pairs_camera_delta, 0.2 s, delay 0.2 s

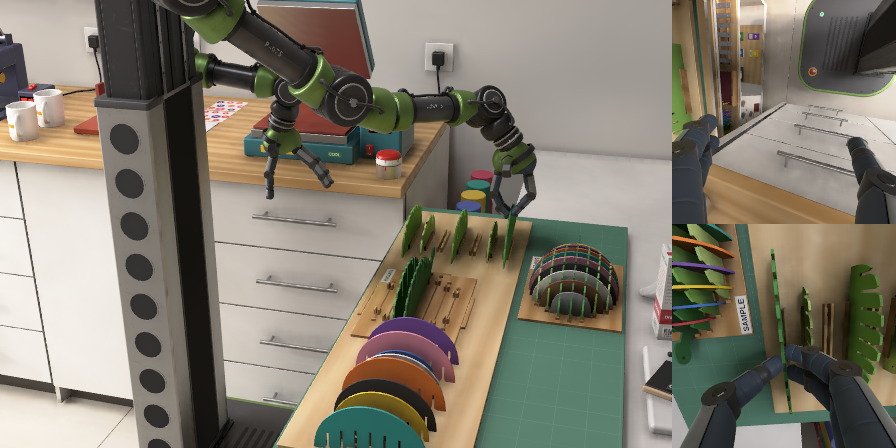R 377 -31 1932, 2 92 40, -96 -10 27, 0, tips 0 -8 145, 12 8 147, -12 8 146. L -87 -85 2066, 31 90 30, -91 18 38, 126, tips 0 75 145, 12 -74 147, -12 -74 147. Base. Camera 859, -2 -92 -40

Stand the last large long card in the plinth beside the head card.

R: position x=-31 y=-40 z=-63 rotation rx=+0.7 ry=-1.0 rz=+2.2 thumb thumb_x=+0 thumb_y=+18 thumb_z=-9 index index_x=+0 index_y=-13 index_z=-7 middle middle_x=+0 middle_y=-14 middle_z=-6 | L: position x=+0 y=+0 z=+0 rotation rx=+0.0 ry=+0.0 rz=-0.1 | base forward=+0 left=+0 turn_left=+0.0
